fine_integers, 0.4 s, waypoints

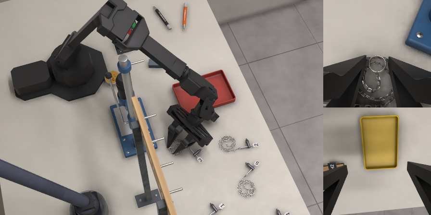R 393 -468 121, -4 5 -100, 2 100 5, 66. L 278 109 12, -61 -26 -75, -39 92 1, 24. Camera 115 -430 1280, 12 47 -88, 95 -30 -3
39338,-46788,12098,-292,-30985,-754,6600,27777,10920,1167,4906,-23792,1764,2424

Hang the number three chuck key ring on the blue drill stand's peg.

39331,-46810,12070,-289,-30994,-736,6600,27730,10850,1114,4936,-23736,1782,1716
